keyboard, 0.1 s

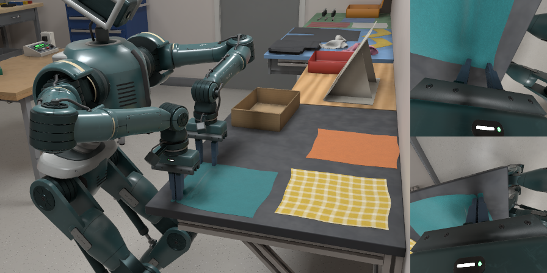R -90 565 1019, 0 100 0, -93 0 36, 2. L -13 565 1220, 0 100 0, -93 0 37, 33. Base. Camera 1358, -1 37 93, 100 4 0

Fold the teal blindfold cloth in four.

L> d1 x4
